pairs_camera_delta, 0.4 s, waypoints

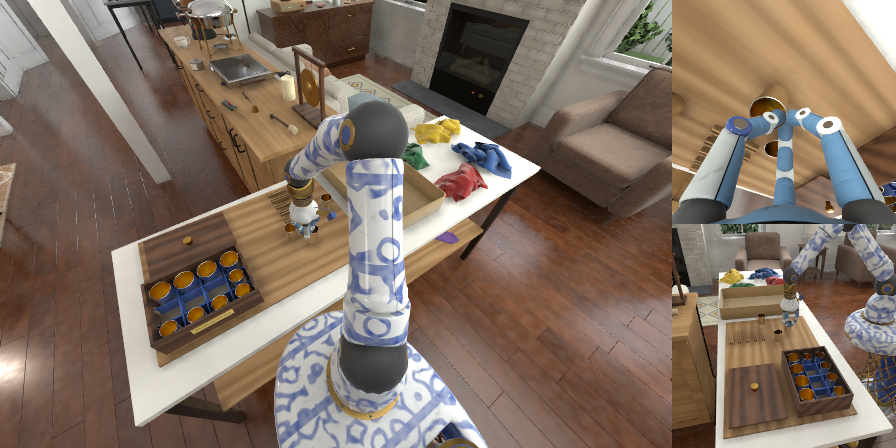R -95 27 853, 0 63 77, -77 49 -41, 0, tips 0 -7 146, 6 5 145, -6 5 145. Base. Camera 756, 0 -64 -77

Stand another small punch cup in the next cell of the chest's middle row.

position x=-49 y=-9 z=-68 rotation rx=+0.7 ry=+0.4 rz=-0.4 grip=+12 thumb thumb_x=+0 thumb_y=+19 thumb_z=-12 index index_x=-19 index_y=-14 index_z=-15 middle middle_x=+18 middle_y=-14 middle_z=-14 | base forward=+0 left=+0 turn_left=+0.0
